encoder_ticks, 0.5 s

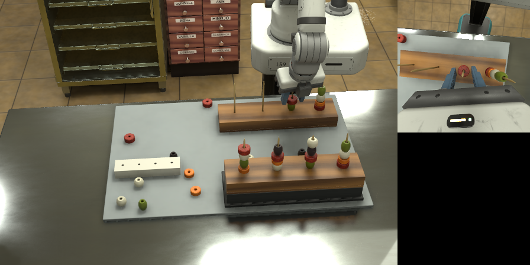R joints 1 24 121 -7 56 -11, 420 -27 983, -36 -10 -93, -27 96 0, 36. Torso joints 554. Camera 1651 -162 1930, -75 -7 -65, -6 100 -4
2055,2323,3428,1967,2681,1923,36,554

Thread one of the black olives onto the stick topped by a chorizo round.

2037,2311,3398,1942,2717,1868,36,554
